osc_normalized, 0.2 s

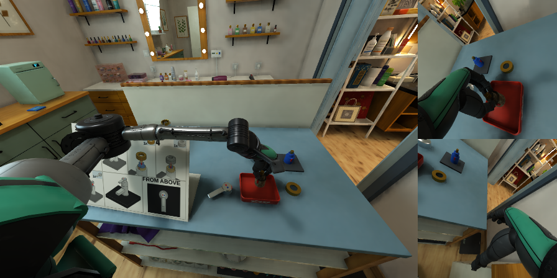R 380 -309 122, -1 -1 -100, 100 0 -1, 96, tips 15 -12 123, 21 106 124, 4 106 125, -13 107 122, -28 104 102. L 489 35 98, -1 -2 -100, -84 54 -1, 16, tips 15 -30 124, 23 -62 125, 6 -60 125, -10 -43 56, -22 -42 51. Base. Head 27 32. Camera 149 41 490, 69 38 -61, 45 -89 -5

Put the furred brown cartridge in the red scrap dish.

[-0.003, 0.008, 0.003, -0.003, -0.007, 0.006, -1.00, 0.000, 0.000, 0.000, 0.000, 0.000, 0.000, 0.000, 0.000, 0.000, 0.000, 0.000, 0.000, 0.000, 0.000, 0.000, -0.003, 0.004, -0.094, 0.017, -0.006, 0.000, 0.98, 0.000, 0.000, 0.000, 0.000, 0.000, 0.000, 0.000, 0.000, 0.000, 0.000, 0.000, 0.000, 0.000, 0.000, 0.000, 0.000, 0.000, 0.000, 0.000, 0.000]
